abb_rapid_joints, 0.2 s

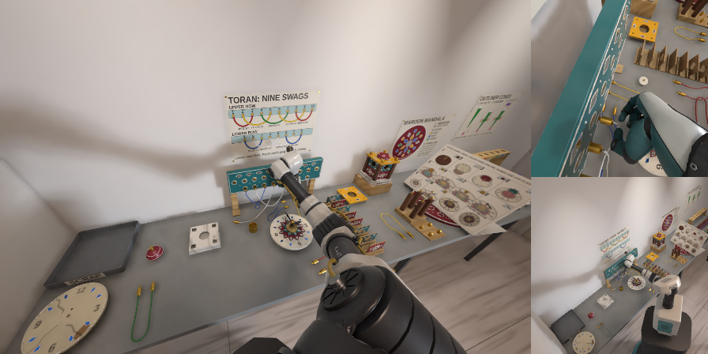R joints 26 47 73 28 -91 123, 477 -619 158, 56 17 -81, -50 -71 -50, 5, tips 17 32 106, 18 61 108, 6 43 70, -10 41 61, -22 40 54. Torso joints 417. Base. Head -45 35. Camera 56 -69 717, 58 -58 -58, -71 -71 0
MoveAbsJ [26.3,46.7,73.3,27.7,-91.5,122.6], vmax, fine, tool0;
g_MoveTo 4.8;
Set_thumb [16.9,32.3,106.0];
Set_index [18.4,61.0,107.9];
Set_middle [6.3,43.3,69.9];
Set_ring [-9.8,40.6,60.8];
Set_little [-21.9,39.8,54.4];
Set_torso [417.5];
Set_base [0.0,0.0,0.0];
Set_head [-44.9,35.0];

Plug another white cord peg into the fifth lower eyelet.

MoveAbsJ [26.4,46.6,73.2,27.7,-91.5,122.4], vmax, fine, tool0;
Set_thumb [17.2,32.3,106.0];
Set_middle [6.3,44.1,73.4];
Set_ring [-9.9,40.6,62.0];
Set_little [-20.9,39.4,58.2];
Set_base [0.1,-0.1,0.0];
